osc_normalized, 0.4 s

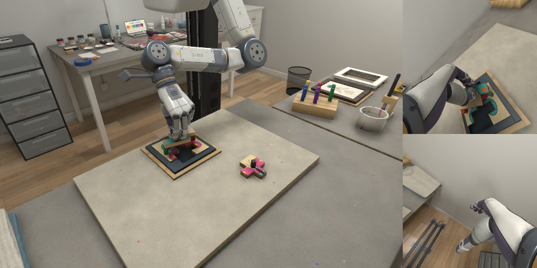R 558 29 578, 0 0 -100, 100 0 0, 96, tips 15 -12 123, 21 106 124, 4 106 125, -13 107 122, -28 104 102. L 380 432 108, 1 0 -100, -9 -100 0, 6, tips 15 -35 124, 24 -54 126, 7 -57 125, -10 -42 56, -22 -42 51. Camera 702 919 509, -54 -62 -57, -75 66 -2

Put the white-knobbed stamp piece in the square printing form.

[0.000, 0.000, 0.000, 0.000, 0.000, 0.000, -1.00, 0.000, 0.000, 0.000, 0.000, 0.000, 0.000, 0.000, 0.000, 0.000, 0.000, 0.000, 0.000, 0.000, 0.000, 0.000, -0.114, -0.208, -0.013, -0.005, -0.011, 0.389, 1.00, 0.000, 0.000, 0.000, 0.000, 0.000, 0.000, 0.000, 0.000, 0.000, 0.000, 0.000, 0.000, 0.000, 0.000, 0.000]
